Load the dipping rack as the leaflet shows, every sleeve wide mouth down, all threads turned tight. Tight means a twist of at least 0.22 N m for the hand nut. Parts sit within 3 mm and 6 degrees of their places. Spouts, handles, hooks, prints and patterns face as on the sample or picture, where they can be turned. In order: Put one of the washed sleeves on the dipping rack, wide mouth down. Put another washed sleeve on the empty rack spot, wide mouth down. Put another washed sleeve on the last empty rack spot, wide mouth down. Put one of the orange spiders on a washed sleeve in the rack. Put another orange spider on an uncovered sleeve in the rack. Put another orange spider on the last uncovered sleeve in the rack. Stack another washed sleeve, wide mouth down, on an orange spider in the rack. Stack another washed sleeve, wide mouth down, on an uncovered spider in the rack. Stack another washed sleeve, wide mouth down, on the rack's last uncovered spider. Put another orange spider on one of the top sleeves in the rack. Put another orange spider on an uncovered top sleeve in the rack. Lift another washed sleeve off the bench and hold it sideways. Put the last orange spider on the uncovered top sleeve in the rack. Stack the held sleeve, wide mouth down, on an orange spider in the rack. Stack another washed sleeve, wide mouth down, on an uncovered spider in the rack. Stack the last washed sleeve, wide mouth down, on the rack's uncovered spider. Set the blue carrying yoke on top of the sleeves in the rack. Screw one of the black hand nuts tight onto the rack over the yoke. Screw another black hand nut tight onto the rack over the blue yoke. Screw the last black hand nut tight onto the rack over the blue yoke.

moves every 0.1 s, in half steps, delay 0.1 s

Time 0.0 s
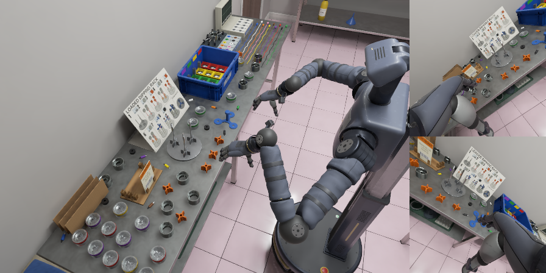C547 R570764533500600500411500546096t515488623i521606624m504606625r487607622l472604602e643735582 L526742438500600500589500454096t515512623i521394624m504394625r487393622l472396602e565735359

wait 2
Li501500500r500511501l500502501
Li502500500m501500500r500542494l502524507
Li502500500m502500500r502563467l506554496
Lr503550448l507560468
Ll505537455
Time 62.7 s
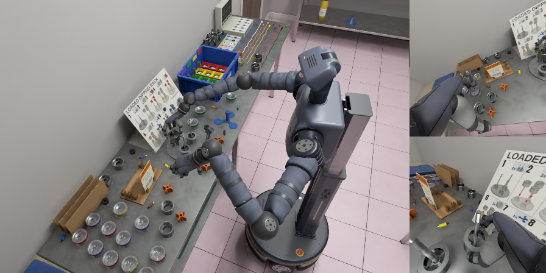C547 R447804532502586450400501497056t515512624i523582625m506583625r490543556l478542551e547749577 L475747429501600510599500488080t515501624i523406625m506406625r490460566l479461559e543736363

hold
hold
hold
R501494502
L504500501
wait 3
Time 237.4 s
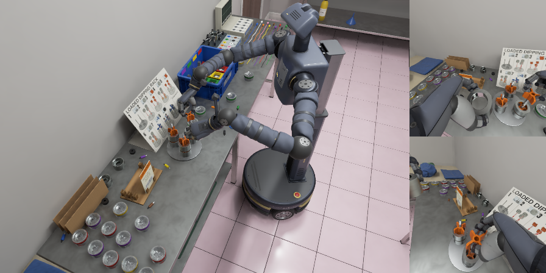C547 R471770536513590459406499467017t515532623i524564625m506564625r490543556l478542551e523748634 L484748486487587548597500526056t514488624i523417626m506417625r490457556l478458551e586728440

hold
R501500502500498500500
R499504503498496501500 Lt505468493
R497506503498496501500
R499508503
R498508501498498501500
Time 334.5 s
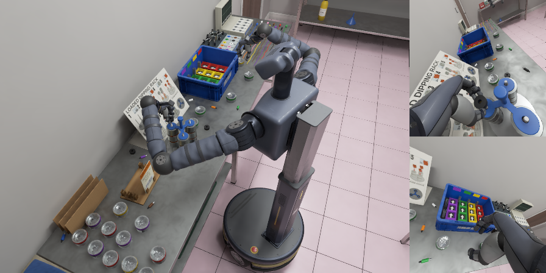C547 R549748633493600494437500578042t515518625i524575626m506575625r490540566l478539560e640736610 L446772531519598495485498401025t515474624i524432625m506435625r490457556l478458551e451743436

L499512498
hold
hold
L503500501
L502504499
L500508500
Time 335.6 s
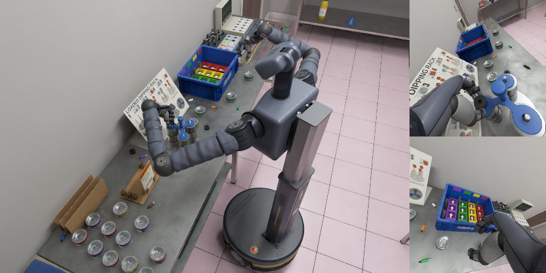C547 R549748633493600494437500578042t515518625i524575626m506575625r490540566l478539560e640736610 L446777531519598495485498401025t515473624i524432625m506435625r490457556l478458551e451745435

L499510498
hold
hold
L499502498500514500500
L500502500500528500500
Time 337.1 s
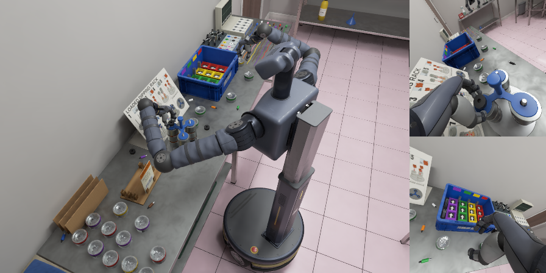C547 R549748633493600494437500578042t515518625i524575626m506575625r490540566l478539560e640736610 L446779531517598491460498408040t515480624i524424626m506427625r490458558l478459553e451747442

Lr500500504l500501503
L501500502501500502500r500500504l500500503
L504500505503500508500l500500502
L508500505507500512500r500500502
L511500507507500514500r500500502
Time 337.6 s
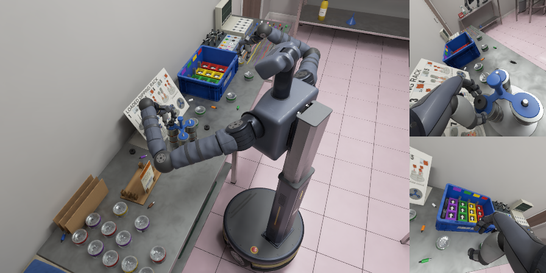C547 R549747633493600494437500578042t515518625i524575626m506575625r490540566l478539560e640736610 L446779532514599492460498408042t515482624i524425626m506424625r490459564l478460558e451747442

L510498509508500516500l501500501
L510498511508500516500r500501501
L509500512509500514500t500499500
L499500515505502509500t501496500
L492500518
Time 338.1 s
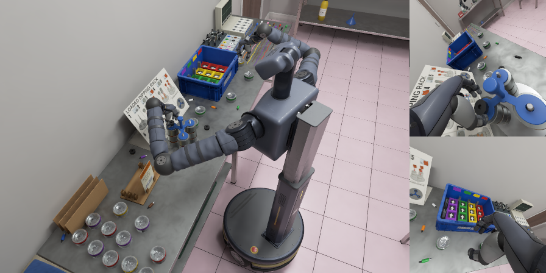C547 R549747633493600494437500578042t515518625i524575626m506575625r490540566l478539560e640736610 L447779534500600499460499408048t516488625i524425626m506424625r490460566l479461559e451747439

L492500524t499491500
L498500530t499489499
L510500528t499487499
L519500523t502485499
L529500515t506486499
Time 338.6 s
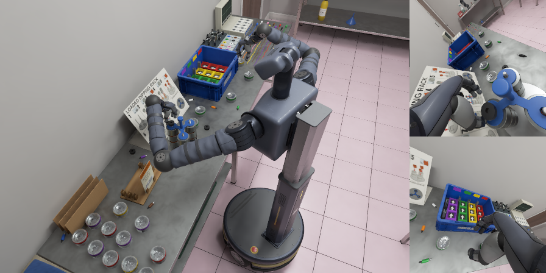C547 R549748633493600494437500578042t515518625i524575626m506575625r490540566l478539560e640736610 L446779540499600499460499408047t509487624i524425626m506424625r490460566l479461559e451748443

L534500505t509487499e500496494
L531500491t511493500
L524502479t511500501
L511504473t509506502
R497498497 L500504470t506510502
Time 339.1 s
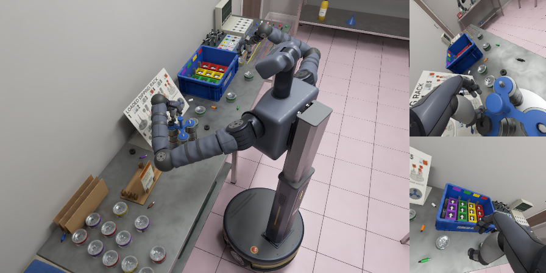C547 R550748633493600494437500578042t515518625i524575626m506575625r490540566l478539560e640736610 L453778539499600500459499409029t520468623i524425626m506424625r490460566l479461559e451747442

L488504472t501512502
L480504480t497514502
R500500500 L474504488t495514501
L471502498t493512501
L471502508t492508500
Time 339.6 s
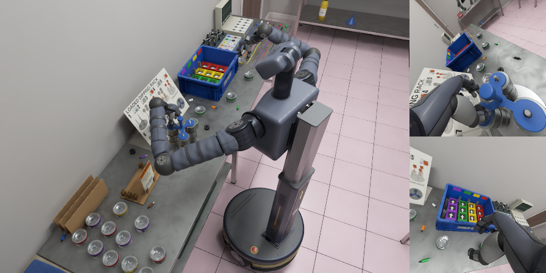C547 R550747633493600494437500578042t515518625i524575626m506575625r490540566l478539560e640736610 L449779534499600499460499408046t525485625i524425626m506424625r490460566l479461559e451746438

L476500517t491503500
L487500524t490498500
L497500527t491493499
L509500524t494490499
L518500519t498488499
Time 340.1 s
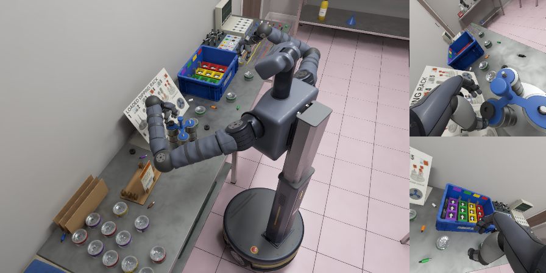C547 R549747633493600494437500578042t515518625i524575626m506575625r490540566l478539560e640736610 L446779539499600499460499408051t509491624i524425626m506424625r490460566l479461559e450747443

L526500512t502488500
L529498504t506487500
L531498493t510488500
L528500484t512492500
L518500474t516498502
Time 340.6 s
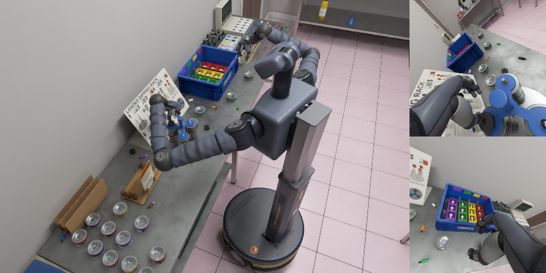C547 R549748633493600494437500578042t515518625i524575626m506575625r490540566l478539560e640736610 L451779541499600500459500409034t504473622i524425626m506424625r490460566l479461559e450748444

L506502470t513505503
L491504469t509510503
R495500498 L479506476t505513502
L471506485t500515502
L471504496t496514501
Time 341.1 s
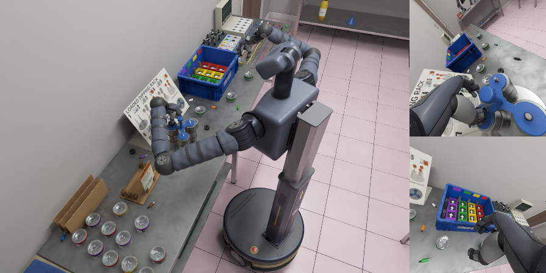C547 R550747633493600494437500578042t515518625i524575626m506575625r490540566l478539560e640736610 L450779534499600500460499408038t526477624i524425626m506424625r490460566l479461559e451747438

L475502507t495511501
L479500518t493506500
L487502524t492500500
L495500527t491495500
R501500502 L507500525t490490500
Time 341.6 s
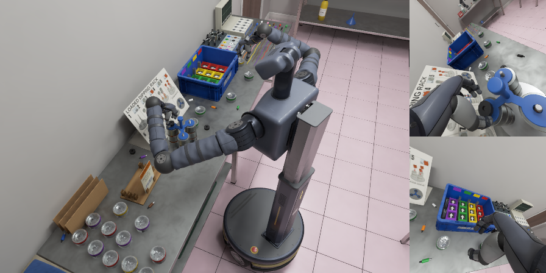C547 R549747633493600494437500578042t515518625i524575626m506575625r490540566l478539560e640736610 L446779537499600499460499408056t521495625i524425626m506424625r490460566l479461559e451747441

L516500522t491485499
L527500516t496482499
L530500506t503481499
L532500495t509483500
L528500484t510490500
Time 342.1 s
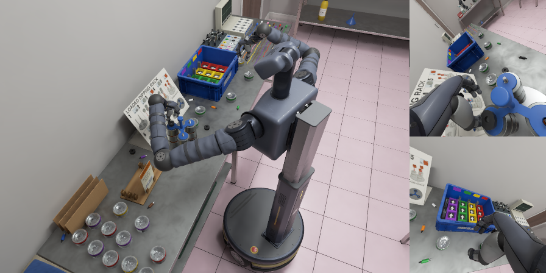C547 R549748633493600494437500578042t515518625i524575626m506575625r490540566l478539560e640736610 L450779541499600500459499409041t502480622i524425626m506424625r490460566l479461559e451748444

L518500474
L504502471t511505502
L489504470t510510503
R495500498 L480504473t507514503
L472504482500498500500t502518503
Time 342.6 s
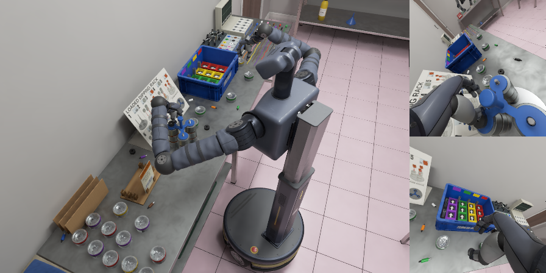C547 R550747633493600494437500578042t515518625i524575626m506575625r490540566l478539560e640736610 L453779536499600500459500409027t522466622i524425626m506424625r490460566l479461559e451748439

L469504492t496519503
R500500500 L477504500t495515502
Lt493509501
Lt493503500
Lt492499499
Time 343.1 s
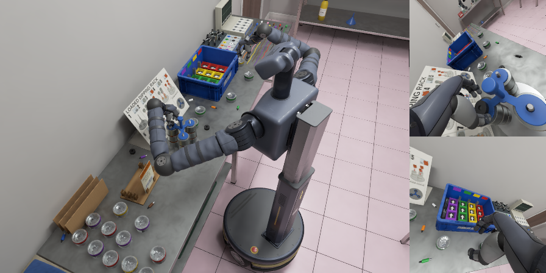C547 R549748633493600494437500578042t515518625i524575626m506575625r490540566l478539560e640736610 L448779534499600500460500408050t521490625i524425626m506424625r490460566l479461559e452747438

Lt492496499
Lt494494499
R498500501 Lt496493499
L499500503t498492499
L493500511t500491499e496494508
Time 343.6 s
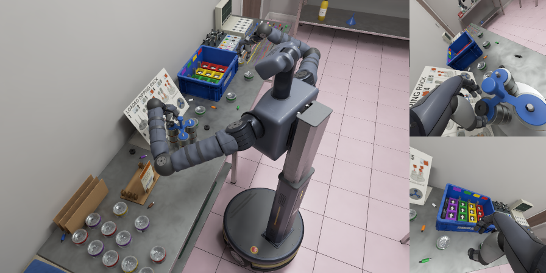C547 R549747633493600494437500578042t515518625i524575626m506575625r490540566l478539560e640736610 L448779534499600500460500408048t512488624i524425626m506424625r490460566l479461559e451747438

L488500519t500491500
L492500524t501490500
L501500527t501489499
L511500526t503488499
L520500520t505488499
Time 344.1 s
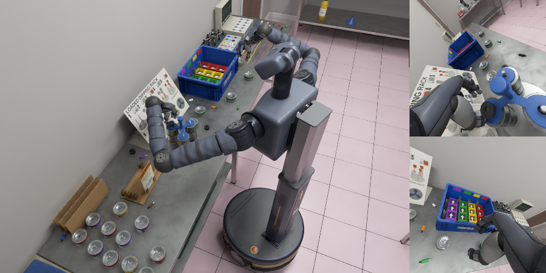C547 R549748633493600494437500578042t515518625i524575626m506575625r490540566l478539560e640736610 L446780539499600500460499408044t509484624i524425626m506424625r490460566l479461559e450747443

L530500513t508489500
L533500503t510492500
L530502489t512496501
L523502477t511503501
L511504471t508508502
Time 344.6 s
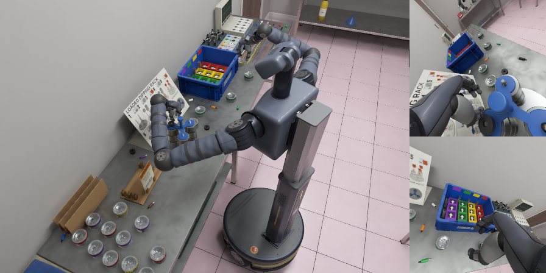C547 R550748633493600494437500578042t515518625i524575626m506575625r490540566l478539560e640736610 L452779541499600500459500409029t515468623i524425626m506424625r490460566l479461559e450748444

R497498497 L500506470t505512502
L486504473t500513502
R498500501 L480504480t496514501
L474502488t495513501
L471502498t493510500
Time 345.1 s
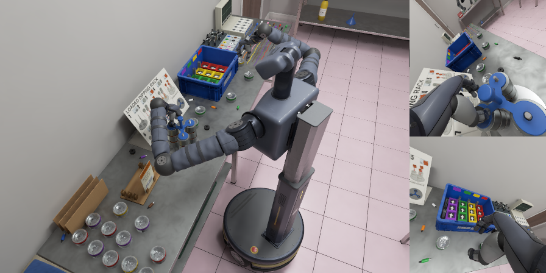C547 R550747633493600494437500578042t515518625i524575626m506575625r490540566l478539560e640736610 L451780535499600500460500408041t525481624i524425626m506424625r490460566l479461559e451747438

L471502508t492506500
L481502518t491501500
L492502524t492496500
L501500525t493493500
L511498524t496490499
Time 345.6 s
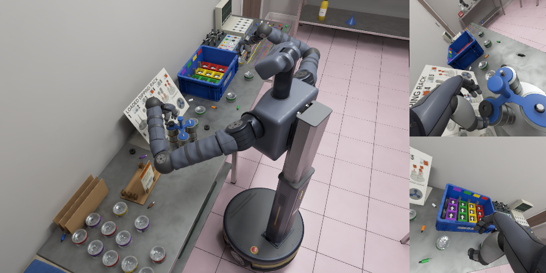C547 R549747633493600494437500578042t515518625i524575626m506575625r490540566l478539560e640736610 L446780538499600500460500408053t514492625i524425626m506424625r490460566l479461559e451747441

L516500520t499488499
L513500512t503487499
L510498505t507488500
Lt510489500
Lt511492500
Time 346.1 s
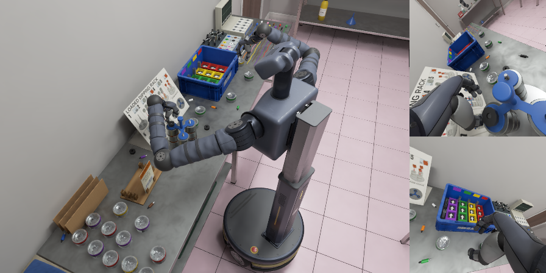C547 R549748633493600494437500578042t515518625i524575626m506575625r490540566l478539560e640736610 L447780541499600500460500408040t507480623i524425626m506424625r490460566l479461559e450748445

Lt512495501
L510500498t512498501
L516502496t512501501
L518502496t511505501
L516502492t510508502
